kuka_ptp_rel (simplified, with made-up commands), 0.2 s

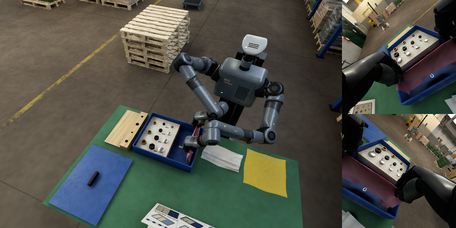R joints 115 49 -109 114 -83 95 -21, 411 -117 1020, 1 -1 -100, 17 -99 1, 1, tips 17 41 122, 25 62 123, 6 54 125, -13 54 121. L joints 61 23 -44 88 73 -75 -18, 585 -87 1021, 0 0 -100, -16 99 0, 0, tips 18 -43 124, 25 -59 123, 6 -51 126, -13 -50 121. Torso joints 682. Base. Camera 1148 80 1985, -58 -31 -76, -51 86 3

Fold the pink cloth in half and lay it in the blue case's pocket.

R: PTP_REL {A1 -1.25, A2 -1.05, A3 -0.55, A4 -0.46, A5 -1.02, A6 -0.93, A7 0.80}
R: GRIP(0.0)
L: PTP_REL {A1 -0.97, A2 -0.21, A3 -0.64, A4 -0.26, A5 -0.65, A6 0.98, A7 -0.56}
